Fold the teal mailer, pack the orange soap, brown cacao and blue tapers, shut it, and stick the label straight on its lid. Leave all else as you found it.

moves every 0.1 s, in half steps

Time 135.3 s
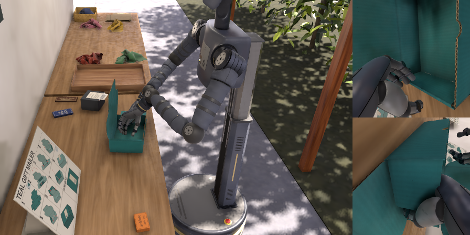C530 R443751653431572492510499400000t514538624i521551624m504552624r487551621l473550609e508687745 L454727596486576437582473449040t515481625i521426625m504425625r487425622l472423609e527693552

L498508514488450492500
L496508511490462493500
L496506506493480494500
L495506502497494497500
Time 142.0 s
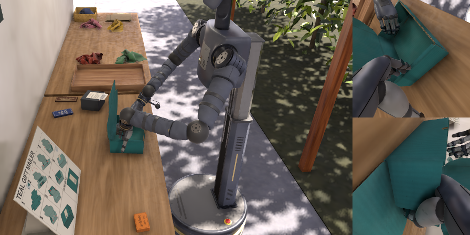C530 R443751653431572493510499400000t514538624i521551624m504552624r487551621l473551609e508687745 L450730577477596486503486401096t515512623i521395625m504395625r487393621l472399604e530678532

L496524500m499498500
L496526500i500498499
L497526499
Lm500497501
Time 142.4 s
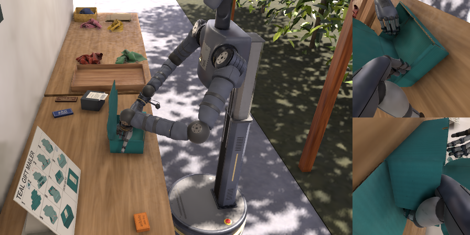C530 R443751653431572493510500400000t514538624i521551624m504552624r487551621l473551609e508687745 L450731577476596487503488401096t515512623i520395624m504396625r487393621l472398604e531678532

Li501497499m500496501
Li501498499
Lm500495501
Li502499500
Li502500500m500494501
hold
Li501501500
Li501503501m500493500
Li501505502m500492500
Li501506502
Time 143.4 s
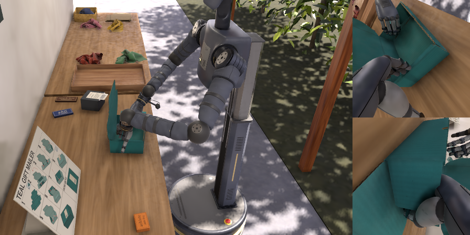C530 R443751653431572493510500400000t514538624i521551624m504552624r487551622l473551609e508687745 L450730577476596488503488401096t515512623i521396624m504396625r487393621l472398604e531678532

L496516500491500500500i500507502m500491500
L498504501493500503500
L497498503i500508502m500490499
L495496504i500508502
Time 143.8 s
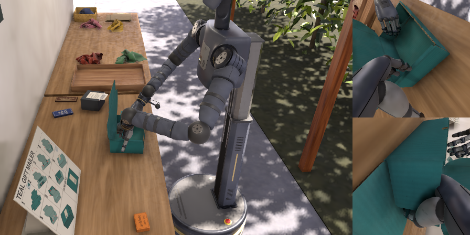C530 R443751653431572493510499400000t514538624i521551624m504552624r487551621l473551609e508688745 L450730578474596487503487401096t515512623i521399625m504388626r487393621l472398604e532678531

L494498501496498500500m500503499
L495504498m500506500
L496510500i500498500m500506500
L496516502i500492498
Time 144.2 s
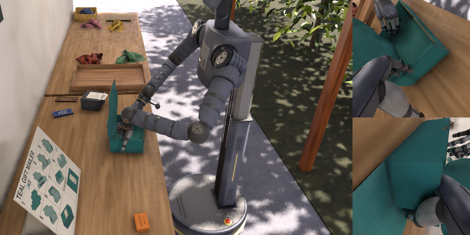C530 R443751653431572492510499401000t514538624i521551624m504552624r487551621l473551609e508687745 L450730578474595484504485401096t515513623i521404627m504393625r487393621l472398603e531678531

L496520502i500492498
L495522502i500489497
L495528504i500488496
L495534504i500485495m500501501
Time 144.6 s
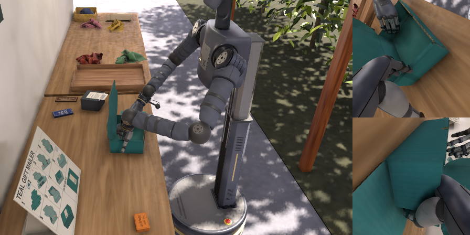C530 R443751653431572493510500400000t514538624i521551624m504552624r487551622l473551609e508687745 L450731577473595486504487401096t515513623i521404627m504393624r487393621l472398603e532679531

L495540504497500497500i500483494m500502502
L495542504i501481493
L494544507i501479492m501502503
Li501477491m501503504
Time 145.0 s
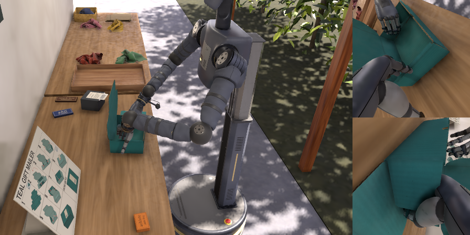C530 R443751653431572493510500400000t514538624i521551624m504552624r487551622l473551609e508687744 L450731577472595489503489401096t515513623i520404627m503392623r487393621l472397603e533679531

Li502475490
Li502474489m501503504
Li502472488
Li502471487m501504505
